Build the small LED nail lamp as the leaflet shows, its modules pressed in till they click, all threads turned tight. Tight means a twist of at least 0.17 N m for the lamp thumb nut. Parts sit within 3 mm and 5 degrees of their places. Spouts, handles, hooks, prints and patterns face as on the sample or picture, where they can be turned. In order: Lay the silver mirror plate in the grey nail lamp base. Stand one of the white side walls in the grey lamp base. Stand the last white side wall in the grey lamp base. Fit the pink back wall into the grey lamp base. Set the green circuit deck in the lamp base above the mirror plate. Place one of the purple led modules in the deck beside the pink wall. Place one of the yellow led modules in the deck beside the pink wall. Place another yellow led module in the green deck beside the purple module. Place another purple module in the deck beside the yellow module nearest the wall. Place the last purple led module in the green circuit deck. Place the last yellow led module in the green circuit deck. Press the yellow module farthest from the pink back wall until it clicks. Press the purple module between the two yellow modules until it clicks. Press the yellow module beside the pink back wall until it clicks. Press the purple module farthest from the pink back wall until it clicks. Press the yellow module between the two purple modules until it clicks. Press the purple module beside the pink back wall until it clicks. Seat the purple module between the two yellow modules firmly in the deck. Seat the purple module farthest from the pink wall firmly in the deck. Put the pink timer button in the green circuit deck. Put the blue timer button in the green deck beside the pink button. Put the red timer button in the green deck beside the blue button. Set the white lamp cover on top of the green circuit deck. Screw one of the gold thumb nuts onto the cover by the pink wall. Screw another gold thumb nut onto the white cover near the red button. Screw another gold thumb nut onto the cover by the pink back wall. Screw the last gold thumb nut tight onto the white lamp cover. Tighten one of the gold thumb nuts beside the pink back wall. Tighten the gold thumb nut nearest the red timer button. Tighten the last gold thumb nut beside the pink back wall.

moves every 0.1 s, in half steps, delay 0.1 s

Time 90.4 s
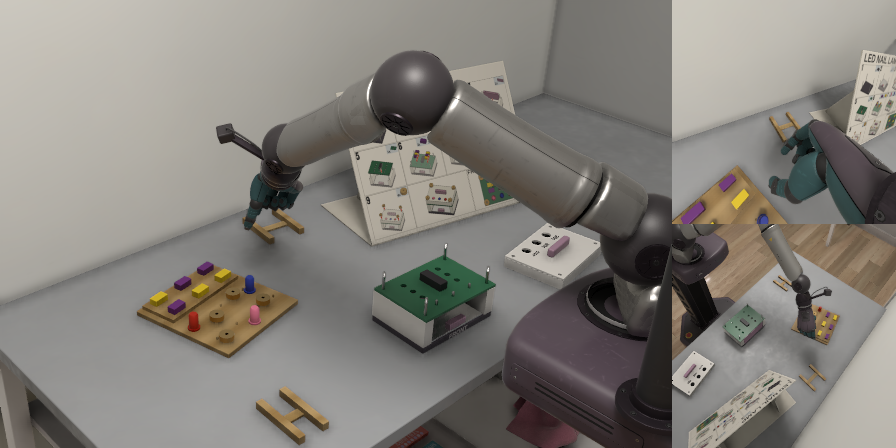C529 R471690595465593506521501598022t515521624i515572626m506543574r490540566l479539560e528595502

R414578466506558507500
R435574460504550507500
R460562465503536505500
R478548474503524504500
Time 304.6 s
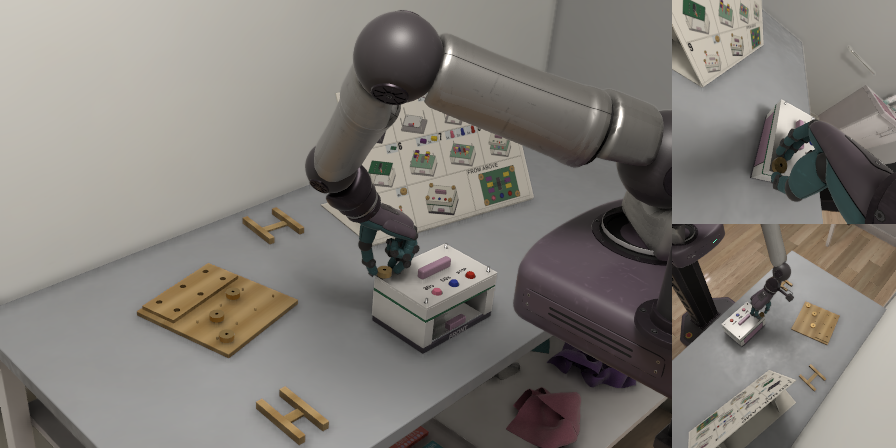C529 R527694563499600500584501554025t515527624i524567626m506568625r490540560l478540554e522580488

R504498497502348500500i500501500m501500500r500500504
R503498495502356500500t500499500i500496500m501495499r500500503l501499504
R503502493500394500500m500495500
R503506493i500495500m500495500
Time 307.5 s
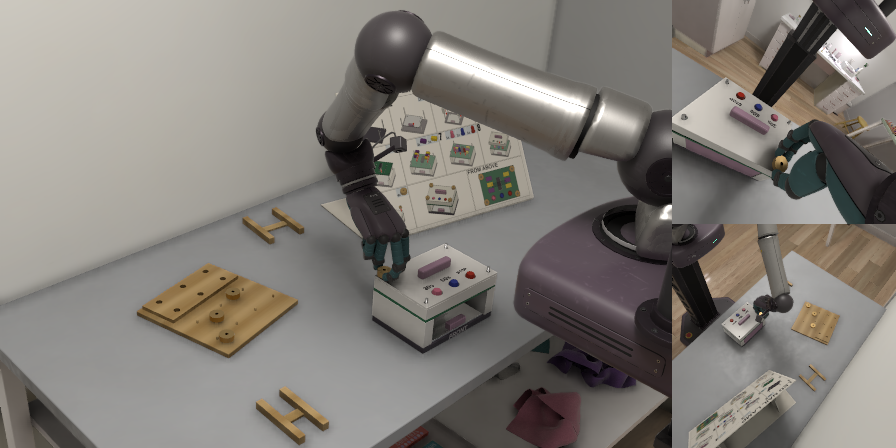C529 R527695562500600500559500419017t516530624i524562625m507563625r490542556l478541551e523588517

R500492500500454502500t500499500i500501500m500501500r500499500
R500492498500408502500t500497500i500503500m500503500r500499500
R500494498500374500500t500497500
R502496500502358500500t500497500
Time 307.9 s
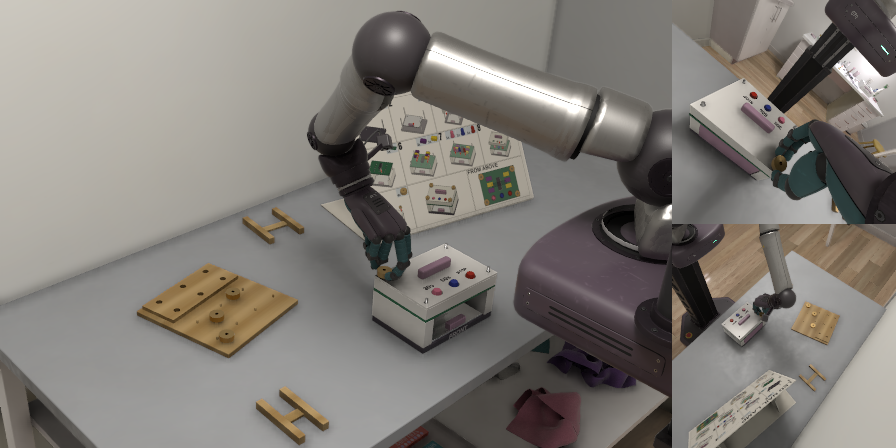C529 R527694562499600500579501439022t516529624i524566626m506566625r490542556l478541551e522587513

R502498500502352500500t500499500
R504498499502348498500i500501500l500500501
R504498499502348498500r500500501
R504498497502348498500r500499502
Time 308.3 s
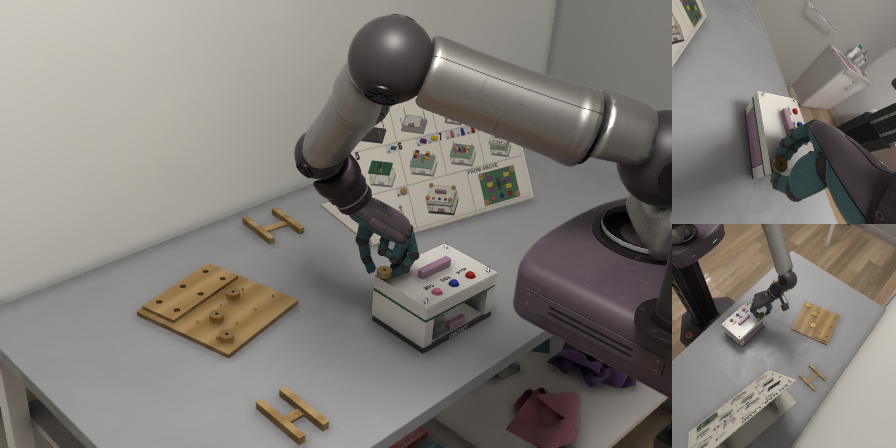C529 R527694562499600500600501505024t516527624i524566625m506567625r490542556l478541551e521583496

R502498498502348498500t500499501m500501500r500498503l500500501
R502498498502348500500i499501500r500499505l501498505
R504498497502348500500l501499504
R504500497500356500500t500506500i500494500m500495500r500500507l501498507
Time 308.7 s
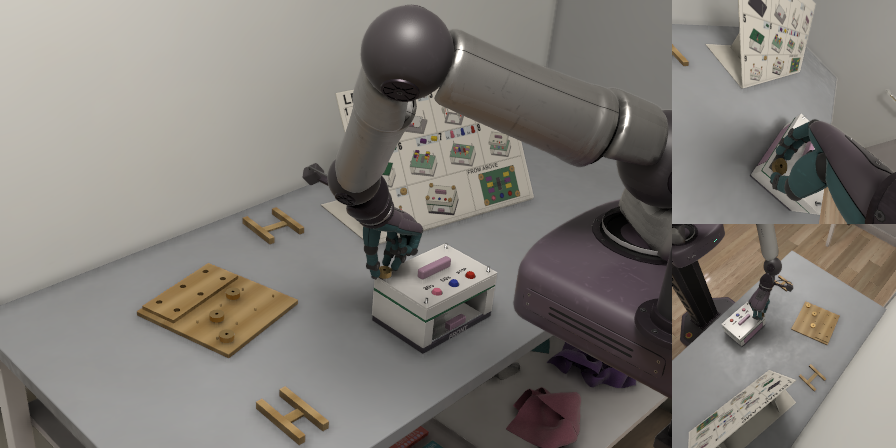C529 R527694563499600500555500584026t515526625i524567626m506568625r490540561l478540554e524576482

R503504495500396500500t499502500i500494500
R505506495500440500500m500495500
R505506495t499505498i499500499m500500499r500501500
R504504497500500502500t500510498i499499499m500499499r500501498l500501498
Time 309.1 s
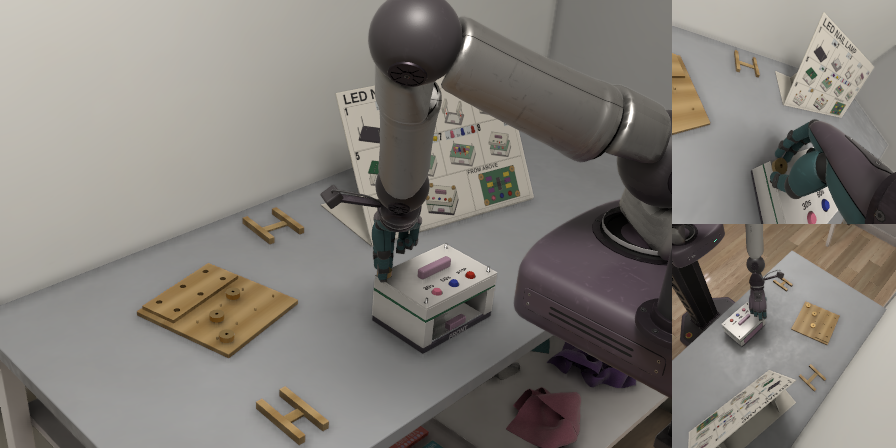C529 R527695563500600500504500600021t516527625i524562626m506563625r490540566l479539560e525572482

R502502502500544500500t500511497i499498499m500498498r500500497l501500497
R501500504500590500500i500497499m500496499r500500497l501501497
R502500502500626500500t500510498i500496499r500500497l501501497
R502500502500644500500t501512497m500496499r500500497e480544512
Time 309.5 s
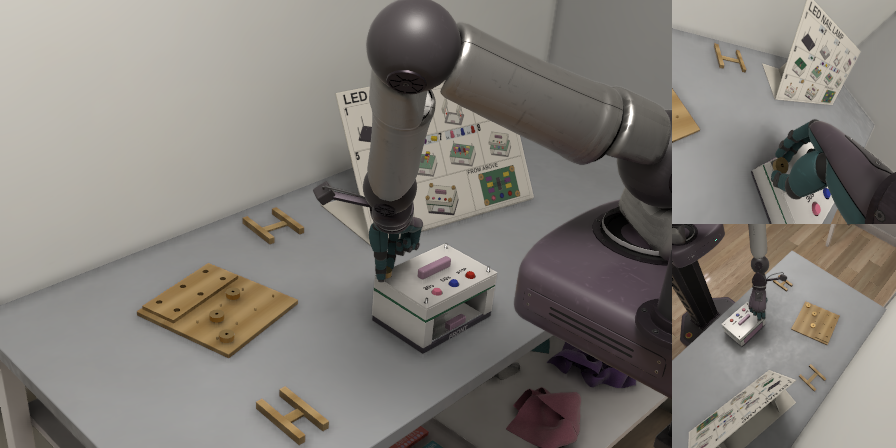C529 R527695563500600500528500596018t515529624i523561625m506563625r490540563l479540557e525574481

R502500500500650500500t502514496m500495498r500500497l500500498
R502500500500652500500i499497499r500500497l500500498
R502500500498652500500l500500498
R504500499498652500500m499493498r500501497l500501498
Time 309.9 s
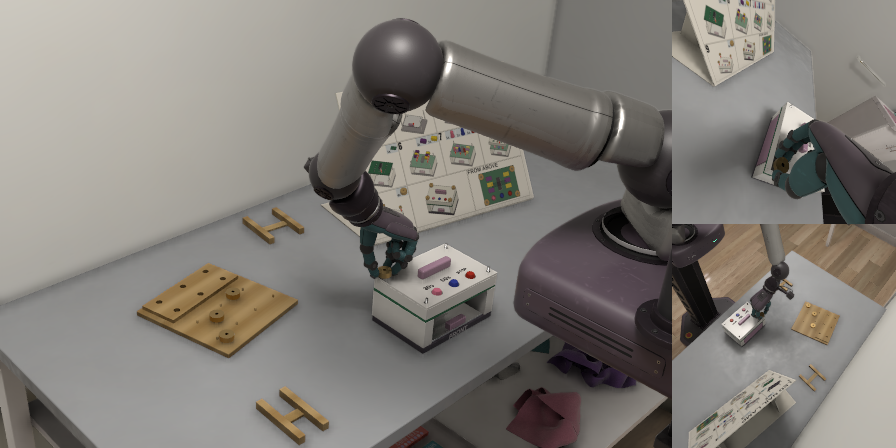C529 R527695563499600501584500554017t515530624i523561625m506564625r490540560l479540554e522581485

R504500499498652500500l500501498
R502500500498648500500
R502498498498630500500
R502498498496608501500t502511497i500495498m500493497r500501499l500501499
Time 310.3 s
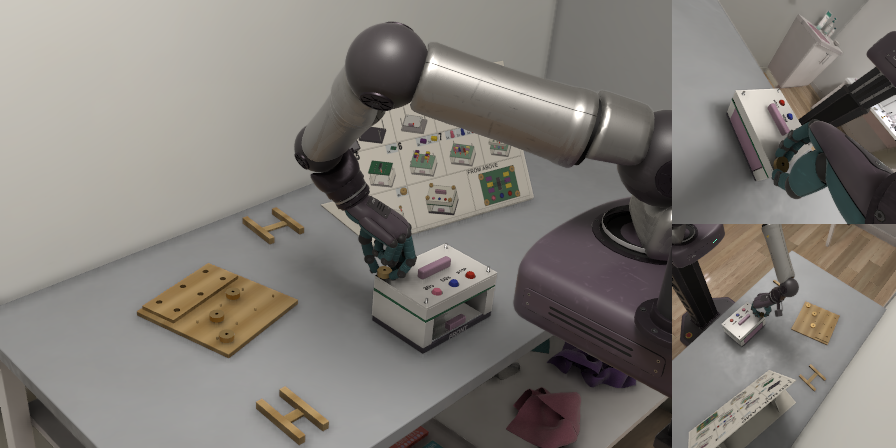C529 R527695563500600501597501475017t515531624i523562625m506564625r490541557l478541552e520587502

R500498498496584501500
R500500500498564500500
R500500500498546500500t500507498i499497499m500495498r499501499
R500498500500534502500t500508498i499496499m500494498
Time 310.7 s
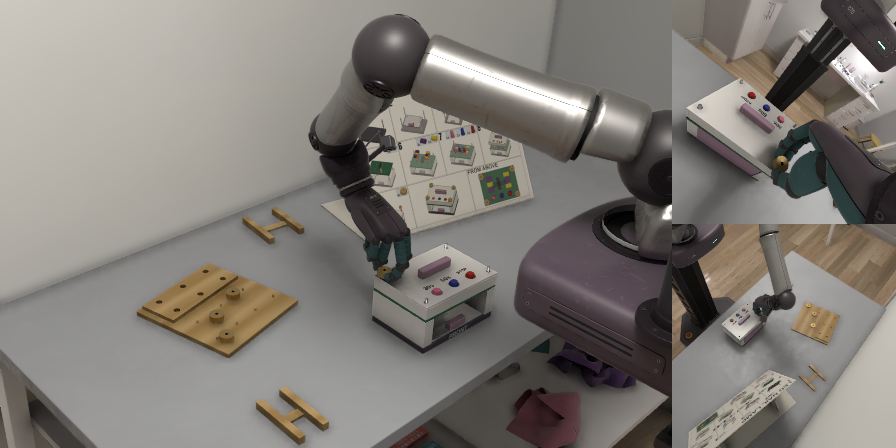C529 R527695563500600500568500427017t517531624i524562624m506564625r490542556l478542551e522588514

R500498500500520502500t500509498i499495499m500493498
Rt500511497i499494498m500492497
hold
hold
